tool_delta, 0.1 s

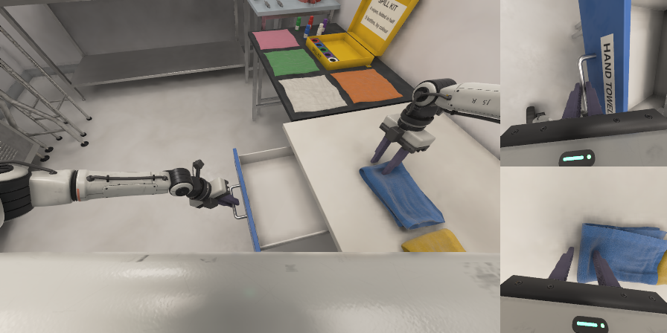R 457 527 343, 4 98 -18, 21 -18 -96, 46. L -62 654 254, 49 87 11, 84 -50 20, 12. Base. Head 0 57. Camera 1347, 0 84 54, 100 0 0

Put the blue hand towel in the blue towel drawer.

R500504504496500500488 L501500500500500501488
